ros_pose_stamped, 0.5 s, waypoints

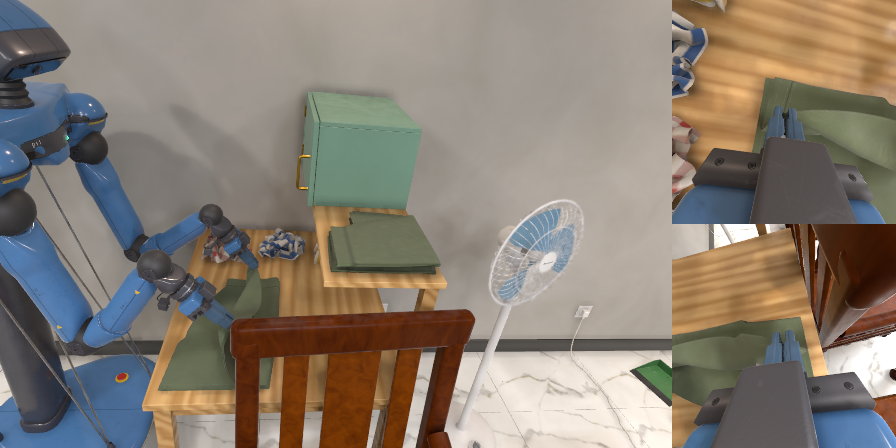R 553 -271 196, 71 -2 -71, -2 -100 0, 7. L 593 114 108, 60 0 -80, 1 -100 0, 7. Base. Camera 668 -1095 932, 14 87 -47, 99 -10 10
right_pose: {position: {x: 0.5534, y: -0.2711, z: 0.1962}, orientation: {x: 0.924, y: -0.011, z: 0.383, w: 0.004}}
right_gripper: {position: 0.0065}
left_pose: {position: {x: 0.5933, y: 0.1143, z: 0.1081}, orientation: {x: -0.949, y: -0.004, z: -0.315, w: 0.001}}
left_gripper: {position: 0.0071}
base: {forward: 0.0000, left: 0.0000, turn_left: 0.000}

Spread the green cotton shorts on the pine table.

right_pose: {position: {x: 0.5054, y: -0.2709, z: 0.1393}, orientation: {x: 0.926, y: -0.005, z: 0.379, w: 0.001}}
right_gripper: {position: 0.0075}
left_pose: {position: {x: 0.5776, y: 0.1136, z: 0.0865}, orientation: {x: -0.942, y: -0.004, z: -0.334, w: 0.000}}
left_gripper: {position: 0.0079}
base: {forward: -0.0002, left: 0.0000, turn_left: 0.000}
